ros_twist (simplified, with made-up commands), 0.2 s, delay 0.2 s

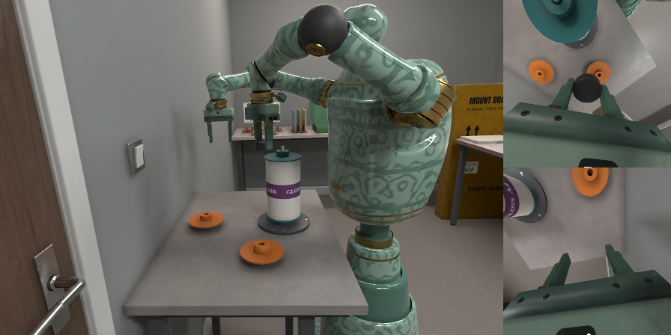R 494 -312 289, 0 1 -100, 98 -21 0, 66. L 389 5 322, 0 1 -100, -32 95 1, 47. Base. Camera 580 888 504, -16 -95 -27, -98 18 -4

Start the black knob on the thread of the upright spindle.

right_twist: {linear: {x: 0.000, y: 0.000, z: 0.000}, angular: {x: 0.00, y: 0.00, z: 0.00}}
right_gripper: {position: 0.066}
left_twist: {linear: {x: -0.138, y: -0.164, z: -0.014}, angular: {x: 0.00, y: 0.04, z: 0.85}}
left_gripper: {position: 0.041}
cmd_vel: {linear: {x: 0.000, y: 0.000}, angular: {z: 0.00}}
